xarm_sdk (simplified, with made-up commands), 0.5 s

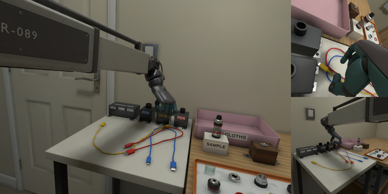R 755 -249 58, 6 10 -99, -52 -85 -11, 11, tips 17 26 104, 18 69 106, 7 35 83, -8 31 78, -18 32 70. Base. Camera 36 -300 302, 96 18 -22, 20 -98 6
arm.set_servo_cartesian([755.0, -249.0, 57.7, -173.6, 0.1, -31.3])
arm.set_gripper_position(101)
arm.move_thumb(17.4, 26.4, 104.1)
arm.move_index(17.5, 69.5, 105.5)
arm.move_middle(6.8, 35.5, 83.4)
arm.move_ring(-8.4, 31.3, 78.2)
arm.move_little(-18.0, 31.8, 70.2)
base.move(0.0, 0.0, 0.0)

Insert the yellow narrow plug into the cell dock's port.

arm.set_servo_cartesian([760.0, -252.4, 49.7, -174.2, 0.1, -23.2])
arm.set_gripper_position(69)
arm.move_thumb(17.4, 30.3, 103.2)
arm.move_index(17.6, 65.6, 104.6)
arm.move_middle(5.8, 36.3, 85.7)
arm.move_ring(-8.5, 30.7, 76.4)
arm.move_little(-18.1, 31.9, 69.5)
base.move(0.1, 0.0, 0.0)
